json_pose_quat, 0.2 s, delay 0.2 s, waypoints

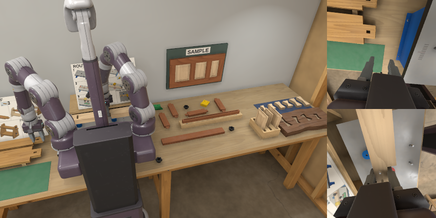R 350 -19 269, 0 -1 -100, -100 0 0, 34. L 293 383 200, 1 1 -100, -8 -100 -1, 42. Base. Camera -864 -37 1173, 77 -22 -60, -26 -96 1
{"right": {"position": [0.350, -0.019, 0.269], "rotation": [0.003, 0.706, -0.708, 0.005], "gripper": 0.034}, "left": {"position": [0.293, 0.383, 0.200], "rotation": [0.004, -0.999, 0.040, -0.002], "gripper": 0.042}, "base": [0.000, 0.000, 0.000]}

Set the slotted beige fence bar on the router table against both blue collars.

{"right": {"position": [0.351, 0.059, 0.262], "rotation": [-0.001, 0.706, -0.709, 0.002], "gripper": 0.000}, "left": {"position": [0.292, 0.383, 0.200], "rotation": [0.000, -0.999, 0.039, -0.002]}, "base": [0.001, 0.000, 0.000]}
